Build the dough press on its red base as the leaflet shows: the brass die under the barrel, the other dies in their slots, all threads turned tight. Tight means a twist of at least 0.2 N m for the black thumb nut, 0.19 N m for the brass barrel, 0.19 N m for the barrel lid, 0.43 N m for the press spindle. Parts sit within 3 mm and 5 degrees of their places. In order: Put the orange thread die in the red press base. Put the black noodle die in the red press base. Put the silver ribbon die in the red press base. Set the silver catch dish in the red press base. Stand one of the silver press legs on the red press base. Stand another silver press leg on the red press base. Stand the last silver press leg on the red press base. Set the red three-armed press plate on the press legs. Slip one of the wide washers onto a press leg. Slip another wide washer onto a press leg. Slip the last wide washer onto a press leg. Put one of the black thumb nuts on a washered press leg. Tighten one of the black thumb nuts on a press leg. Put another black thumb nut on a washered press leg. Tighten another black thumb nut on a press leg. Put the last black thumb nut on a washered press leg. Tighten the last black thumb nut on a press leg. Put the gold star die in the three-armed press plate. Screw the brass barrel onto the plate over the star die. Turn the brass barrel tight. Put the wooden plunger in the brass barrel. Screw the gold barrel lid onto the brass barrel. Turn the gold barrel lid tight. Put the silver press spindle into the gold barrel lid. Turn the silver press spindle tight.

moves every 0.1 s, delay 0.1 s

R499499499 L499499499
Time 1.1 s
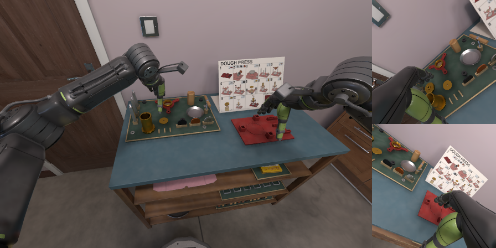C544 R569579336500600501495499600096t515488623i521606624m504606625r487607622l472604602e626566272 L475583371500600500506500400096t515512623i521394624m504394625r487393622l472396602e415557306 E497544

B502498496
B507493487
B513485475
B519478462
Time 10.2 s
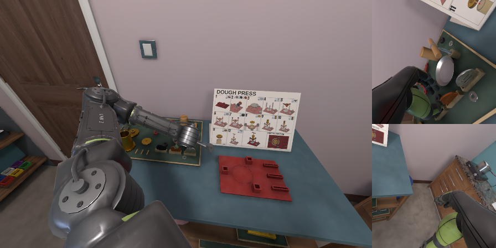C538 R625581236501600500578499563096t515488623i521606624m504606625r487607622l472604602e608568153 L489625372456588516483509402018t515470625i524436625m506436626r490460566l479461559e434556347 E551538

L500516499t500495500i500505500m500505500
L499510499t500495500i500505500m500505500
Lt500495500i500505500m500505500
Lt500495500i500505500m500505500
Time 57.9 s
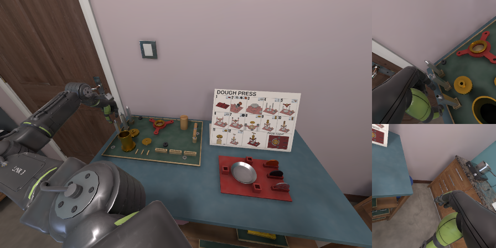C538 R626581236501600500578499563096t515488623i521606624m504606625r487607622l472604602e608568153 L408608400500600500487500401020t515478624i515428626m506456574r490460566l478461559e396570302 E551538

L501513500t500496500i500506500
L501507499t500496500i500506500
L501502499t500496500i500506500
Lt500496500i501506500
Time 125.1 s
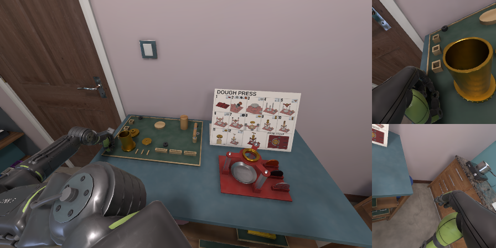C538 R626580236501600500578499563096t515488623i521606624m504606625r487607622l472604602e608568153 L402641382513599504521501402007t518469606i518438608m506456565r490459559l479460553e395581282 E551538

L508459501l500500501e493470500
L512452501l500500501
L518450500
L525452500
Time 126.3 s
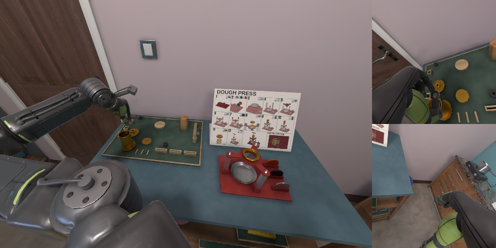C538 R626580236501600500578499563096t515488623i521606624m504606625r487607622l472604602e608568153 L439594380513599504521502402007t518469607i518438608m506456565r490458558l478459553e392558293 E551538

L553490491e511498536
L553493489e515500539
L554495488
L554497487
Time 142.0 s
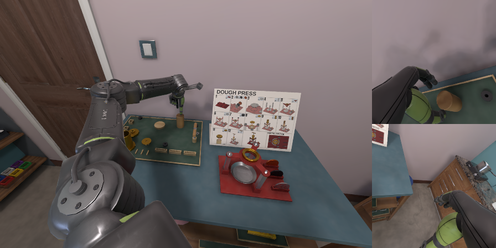C538 R625581236501600500578499563096t515488623i521606624m504606625r487607622l472604602e607568153 L491611427501600498520498402056t515489624i524418626m506418625r490459564l478460558e441553350 E551538

Lt500502501i499497501m500505498
Lt500509501i497489501m499518489
Lt500517500i495482499m499532472r500500501
Lt500520498i494482497m500532461
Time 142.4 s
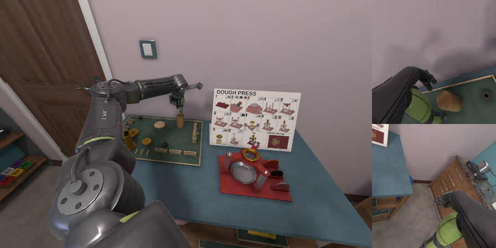C538 R625581236501600500578499563096t515488623i521606624m504606625r487607622l472604602e607568153 L491611427501600498520498402059t515495625i522410627m505431618r490459565l479460559e441553350 E551538

Li494488497m501519463l500501501
Lm501506478
hold
Lm500500497
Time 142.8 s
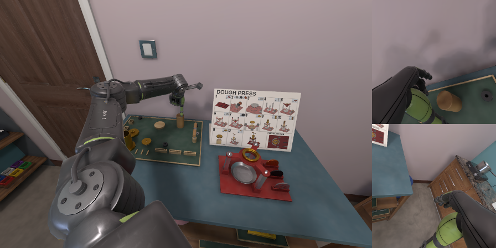C538 R625581236501600500578499563096t515488623i521606624m504606625r487607622l472604602e607568153 L491611427501600498520498402071t515512623i515394623m506456576r490459566l479461560e441553350 E551538

hold
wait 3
L504494496499503498500t500494501i500512502
L509490493498509496500t500489501i500518497
L515498488497518492500t500486501i500516496
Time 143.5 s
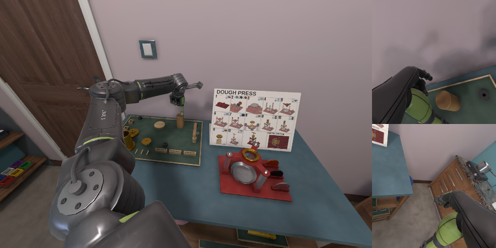C538 R625581236501600500578499563096t515488623i521606624m504606625r487607622l472604602e607568152 L493609426503600497517497401064t515508624i515402625m506457575r490459566l479461560e441553349 E551538

L522510483496526487500t500489497i500514485
L524518481496530483500t500489491i501512486
L524522481497532481500t500487483i501510489
L522523483499529481500i501510496
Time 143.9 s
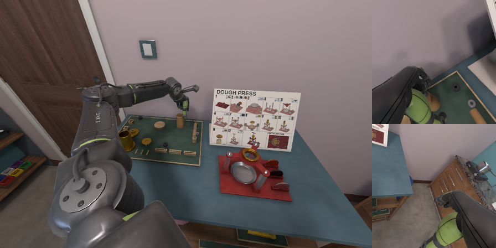C538 R625580236501600500578499563096t515488623i521606624m504606625r487607622l472604602e608568153 L503615419520597487476492403037t516492619i516423609m506457575r490459566l479461560e435555347 E551538

L520524484501525483500t501489490i501506499
L521527484501517488500t501490497i500505500
L522532484501507494500t500499500i500501500l500500499
L518531487t500498499i501506498m500500498r500500498l500499498
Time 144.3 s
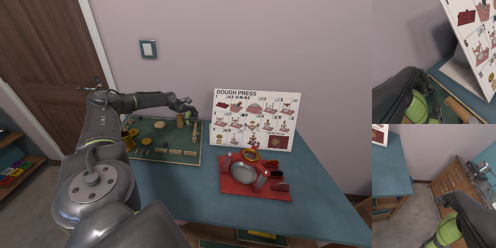C538 R626581236501600500578499563096t515488623i521606624m504606625r487607622l472604602e608568153 L513626412534592479446500416019t516478607i517430608m506457575r490459566l479461560e436559347 E551538

L510525491t500499500i500501500m501500500r500501500l500499500
L504515495t501497499m500500501l500500501
Lt500499500i500500501m500500501r500500501l500500501
Lt501495498i501505498m500500498r500499498l500500498
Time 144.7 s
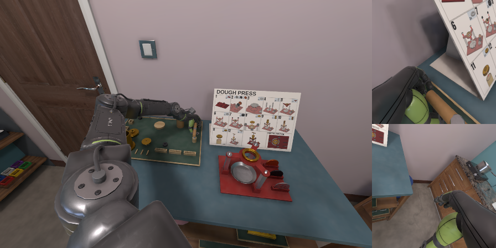C538 R625581236501600500578499563096t515488623i521606624m504606625r487607622l472604602e607568153 L517636409535591479446501416017t517477606i517432607m506457574r490460566l478461560e439563349 E551538

Lt500499500i500501500m500500499r500499500l501500500
L500499499t500499501i499498501m500500501r500500501
L500502499t500500501i499497501m500500501
L499506499
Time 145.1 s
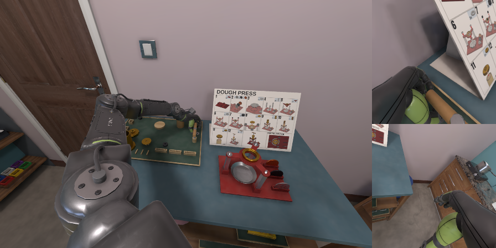C538 R625581236501600500578499563096t515488623i521606624m504606625r487607622l472604602e607568153 L517636410535591479446501416015t517475606i517433608m506457574r490460566l479461560e440563349 E551538

L499508499
L499509499
L499510499
L499510499
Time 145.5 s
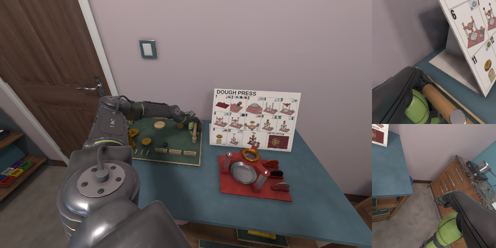C538 R625581236501600500578499563096t515488623i521606624m504606625r487607622l472604602e607568153 L517641409535591479446501416014t517474606i517432608m506457574r490460566l479461560e441564349 E551538

L500506499
hold
hold
Lt500495500i500505500
hold
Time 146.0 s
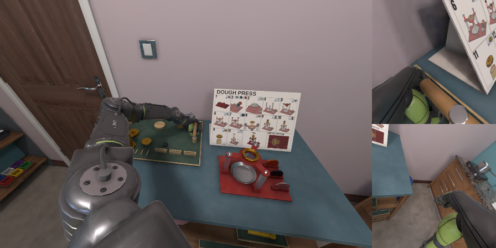C538 R625581236501600500578499563096t515488623i521606624m504606625r487607622l472604602e607568153 L517643410535591479446501416014t517474606i517432608m506457574r490460566l479461560e442566350 E551538

hold
Li501505500
Li501505500
Lt500498500i500502500
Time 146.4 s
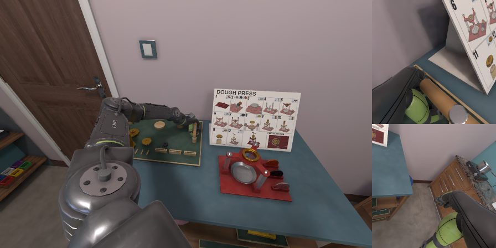C538 R625581236501600500578499563096t515488623i521606624m504606625r487607622l472604602e608568153 L517643410535591479446501416007t518470606i518437608m506457574r490460566l479461560e442566350 E551538

Lt500500499i500501499r500500499l500500499
Lt500498499i500503498m500500497r500500497l500500497
hold
Lt500497499i501505498m500500497r500500497l500500497
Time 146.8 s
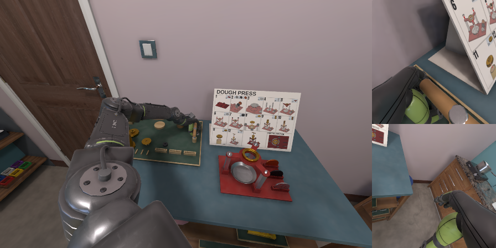C538 R625581236501600500578499563096t515488623i521606624m504606625r487607622l472604602e607568153 L517643410535591479446501416007t518470606i518439608m506457573r490460565l479461559e442566350 E551538

Lm500500497r500500497l500500498
Lm500500497l500500498
Lm500500497r500500497l500499498
L500498499
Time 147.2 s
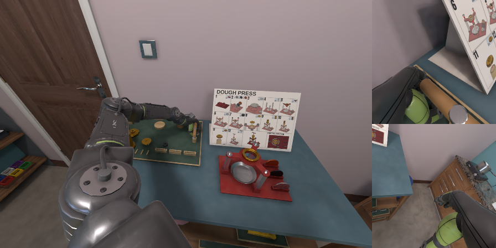C538 R625581236501600500578499563096t515488623i521606624m504606625r487607622l472604602e608568153 L517643410535591479446501416006t518469606i518438608m506457569r491460561l479461555e442566350 E551538

L500494499m500500497r499499498l500499498
L500489499i501505498m500499498r499499498
L499487499t500499499i501504499r499499499
L499487498m500500501r500499500l500500501
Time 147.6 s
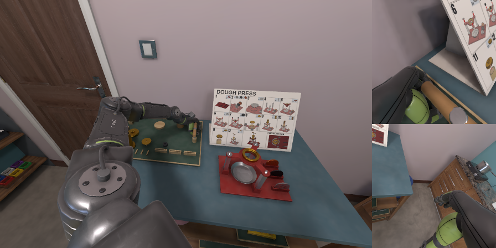C538 R625581236501600500578500563096t515488623i521606624m504606625r487607622l472604602e607568153 L517641410535591479446501416006t518469607i518438608m506456566r490459559l478459553e441565349 E551538

L500487499m500500502r500500501
L500487499
L500487499
L500487499
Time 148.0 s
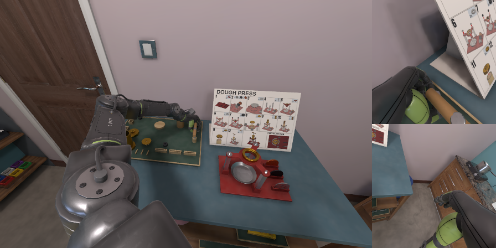C538 R625581236501600500578499563096t515488623i521606624m504606625r487607622l472604602e607568153 L517636409535591479446501416007t518469607i519439609m506456567r490459559l478459554e439563349 E551538

L500487499
L500487499
L500487499
L500487499
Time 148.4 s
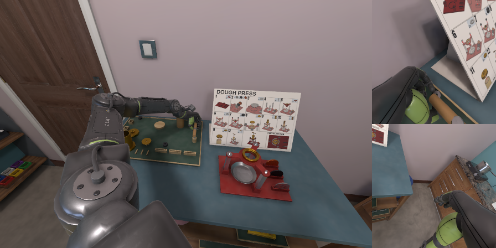C538 R625581236501600500578499563096t515488623i521606624m504606625r487607622l472604602e607568153 L517631409535591479446501416007t518469607i519439609m506456567r490459559l478459554e438561348 E551538

L500487499
L500486499
L500482498
L502475495500502500500
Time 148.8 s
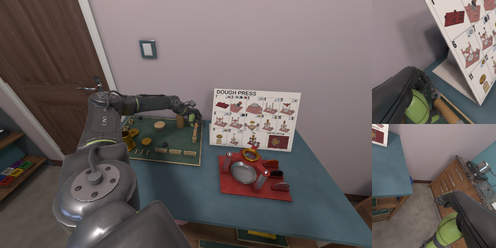C538 R625581236501600500578499563096t515488623i521606624m504606625r487607622l472604602e607568153 L517626409535591479446501416007t518469607i519439609m506456567r490459559l478459554e436560348 E551538

L507463489501506501500
L512456481502510501500
L517457473502513502500
L521461467501514502500
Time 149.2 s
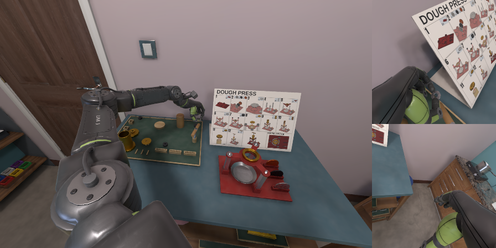C538 R625581236501600500578499563096t515488623i521606624m504606625r487607622l472604602e608568153 L520611405532592478439502421007t518469607i519439609m506456567r490459559l478459554e434558346 E551538

Re500500499 L524465462501515501500i500504498r500500501e504491502
L526470459501516501500t500498498i500504497r500499500
L527474458500516501500m500500499
L527477457500516501500t500497498i501505497m500500498r500499498l501500499
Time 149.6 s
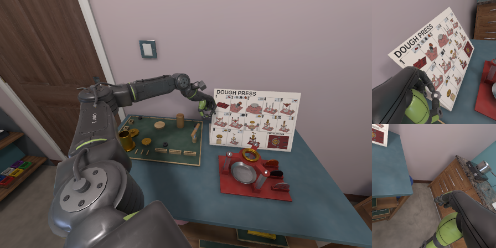C538 R625581236501600500578499563096t515488623i521606624m504606625r487607622l472604602e607568153 L530597389524593473423502436007t518469607i518439609m506456567r490459560l478459554e435554347 E551538

L528479456500517501500
L528481455499517501500m500500498l500499498
L528482454499517500500t500498499i501505498e521491507
L528484454499516500500i501504498m500500501l501500500e524490507
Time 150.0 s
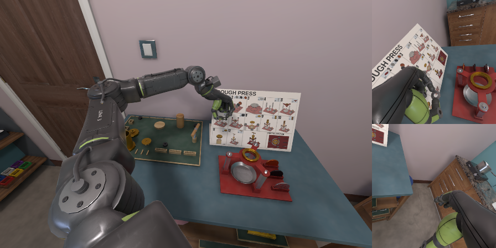C538 R625581236501600500578499563096t515488623i521606624m504606625r487607622l472604602e607568153 L542588370515594468409500458007t518469607i518438608m506456565r490458558l479459553e442552350 E551538

L529485454498516500500t500499499r500500501l501501501e527491507
L529487454498516499500m500500502l501501502e530494507
L529489454498515499500m500500502r500501502e530492505
L528492454498514499500
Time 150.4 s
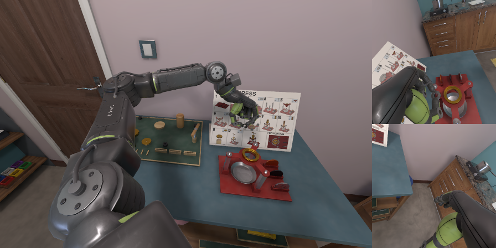C538 R625581236501600500578499563096t515488623i521606624m504606625r487607622l472604602e607568153 L555582350507593464402500482007t518469607i518439608m506456566r490458559l479459553e453548353 E551538

L528493454498513499500
L527496456497511499500
L521505466498508499500
L513514478499504499500
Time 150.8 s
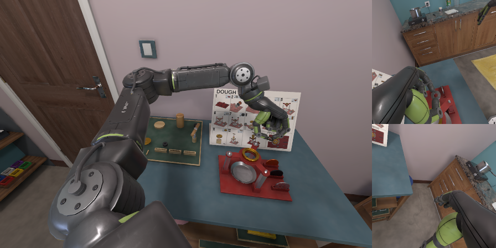C538 R625580236501600500578499563096t515488623i521606624m504606625r487607622l472604602e607568153 L567579330500592460400501501007t518469607i518439608m506456568r490459560l479460554e468546355 E551538

L505523489
L500529497e501509501
L498531500e499510501
L498531500e499511501
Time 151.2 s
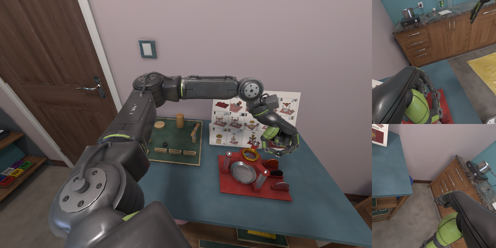C538 R625580236500600500578499563096t515488623i521606624m504606625r487607622l472604602e607568153 L571588324499591460400501505007t518469607i518439608m506456568r490459560l479460554e472549355 E551538

L499527500
L499520500
L499510499
L499502499
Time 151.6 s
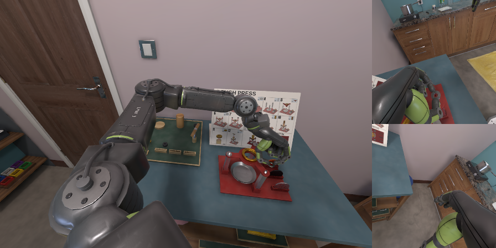C538 R625581236500600500578499563096t515488623i521606624m504606625r487607622l472604602e607568153 L571601324499591459400501505007t518469607i518439608m506456568r490459560l479460554e472554355 E551538

hold
Li500503499
hold
hold
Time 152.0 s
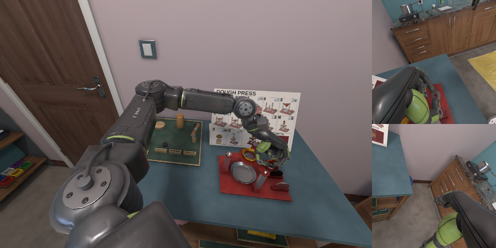C538 R625581236501600500578499563096t515488623i521606624m504606625r487607622l472604602e607568153 L571602324499591460400501505007t518469607i518439608m506456568r490459560l479460554e472554355 E551538

L498499500
L498499501
hold
hold
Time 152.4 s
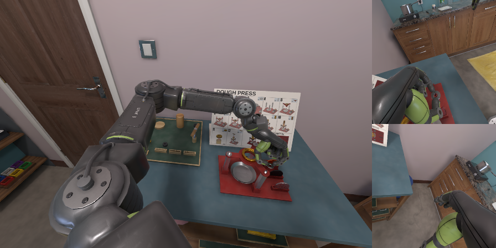C538 R625581236501600500578499563096t515488623i521606624m504606625r487607622l472604602e607568153 L571602324499591460400501505007t518469607i518439608m506456568r490459560l479460554e472554355 E551538

L499499499500500501500
L498500499501501505500
L497500498502502509500
L498500498502502507500
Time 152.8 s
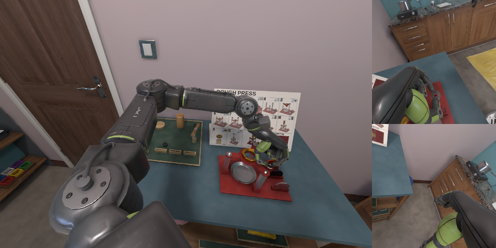C538 R625581236501600500578499563096t515488623i521606624m504606625r487607622l472604602e607568153 L570602324494592460400496506007t518469607i518439608m506456568r490459560l479460554e473553355 E551538

L499502499
L498507500
L498511500
L498513500
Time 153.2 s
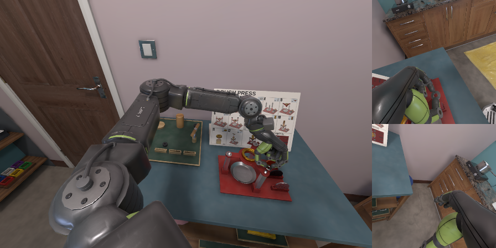C538 R625581236500600500578499563096t515488623i521606624m504606625r487607622l472604602e607568153 L569604324490592462401492507007t518469607i518439608m506456568r490459560l479460554e476553355 E551538

L499513500
L500512500
L499511499
L498507499
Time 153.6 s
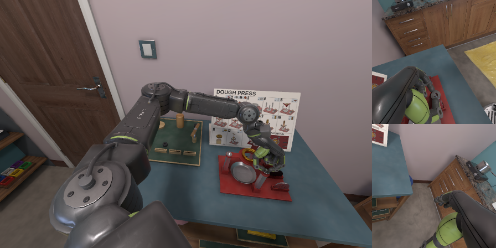C538 R625581236501600500578499563096t515488623i521606624m504606625r487607622l472604602e607568153 L570610324490592462401492507007t518469607i518439608m506456568r490459560l479460554e476556355 E551538

hold
L499499500t500498499i501502499
Li501503499
Lt500497499i500503499m500500499r500499499
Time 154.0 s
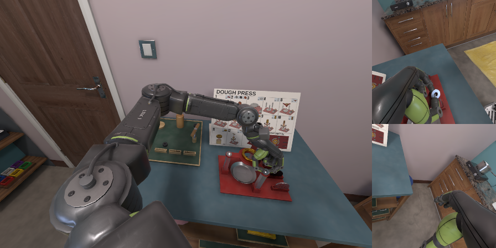C538 R625581236501600500578499563096t515488623i521606624m504606625r487607622l472604602e607568153 L569611324490592462401492507003t518467605i519442607m506456568r490459560l479460554e476556355 E551538

Lm500500498l500500499
Lt500497500i500503500r500499498
Lm500500498l500499498
Lt500498500i501503499
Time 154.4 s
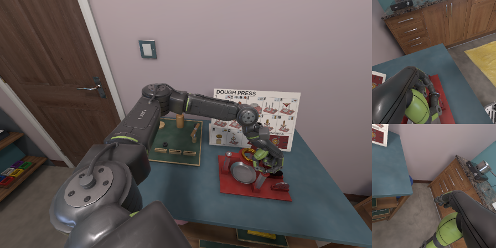C538 R625581236500600500578499563096t515488623i521606624m504606625r487607622l472604602e607568153 L569611324490592462401492507000t518465605i519444607m507456566r490458559l479460553e476556355 E551538

Lt500497499i501504498r500500499
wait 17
Li500504499
hold
hold
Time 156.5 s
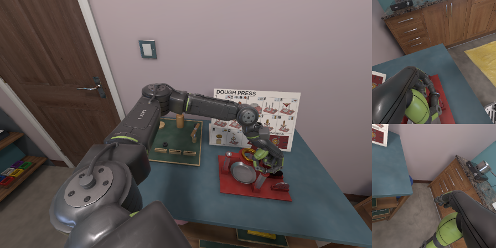C538 R625581236501600500578499563096t515488623i521606624m504606625r487607622l472604602e607568153 L569611324490592462401492507000t518465606i519444608m507456565r490458558l479459552e476556355 E551538

L499493500i501504498
L499487500
L499483500e498491500
L499482500t500500501i500501500m500500501r500500501l500500501e498491500
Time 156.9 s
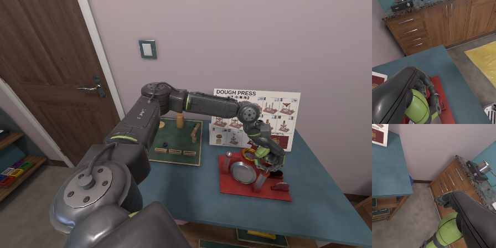C538 R625581236500600500578499563096t515488623i521606624m504606625r487607622l472604602e607568153 L569608324490592462401492507000t518463605i519447606m507456565r490458558l479459552e476555355 E551538

L499483499m500500502l500501502e499493500
Re501502501 L499486499t500499500r500501502e500494500
L499491500m500500502
Li500501500
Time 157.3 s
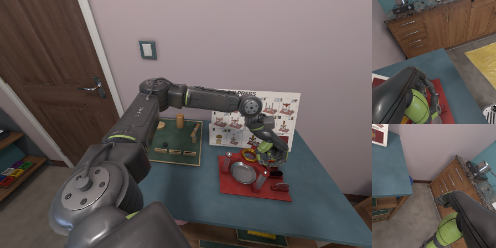C538 R625581236501600500578499563096t515488623i521606624m504606625r487607622l472604602e607567152 L569601324490592462401492507000t518463605i519447607m507456566r490459559l478460554e475552355 E551538

Lt500499500
Ll501500501
hold
hold
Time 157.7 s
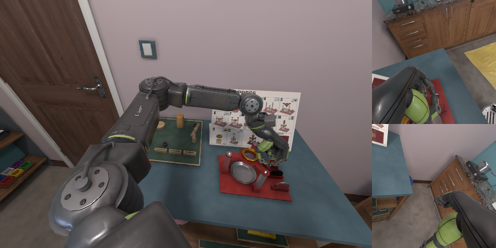C538 R625580236501600500578499563096t515488623i521606624m504606625r487607622l472604602e607567153 L569601324490592462401492507000t518462606i519447607m507456567r490459560l479460555e475551355 E551538

L497490502t500499500i500502500
L493482505
L482481515501498501500t500498500i500502499
L470484524502496502500
